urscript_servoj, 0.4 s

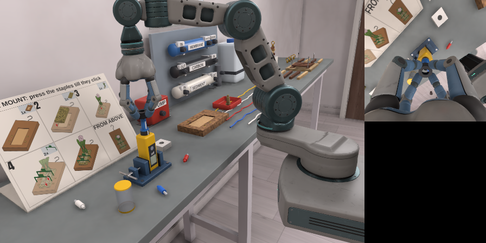R joints 22 -56 19 70 -4 92 -136, 545 169 1060, 0 0 -100, -99 11 0, 28, tips 0 -23 156, 24 0 157, 0 24 157, -23 0 157. Torso joints 531. Base. Camera 106 763 1307, 43 -82 -37, -90 -44 -7
servoj([0.3766, -0.9742, 0.3283, 1.2214, -0.0630, 1.5972, -2.3756])
rq_move(210)
set_thumb([0.000, -0.023, 0.156])
set_index([0.024, 0.000, 0.157])
set_middle([0.000, 0.024, 0.157])
set_ring([-0.023, 0.000, 0.157])
set_torso([0.531])
set_base([0.000, 0.000, 0.0000])

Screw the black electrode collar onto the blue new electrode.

servoj([0.4205, -1.0460, 0.3411, 1.2867, 0.0386, 1.5181, -2.4494])
rq_move(234)
set_thumb([0.000, -0.014, 0.152])
set_index([0.007, 0.000, 0.149])
set_middle([0.000, 0.006, 0.148])
set_ring([-0.007, 0.000, 0.149])
set_base([0.000, 0.000, 0.0002])
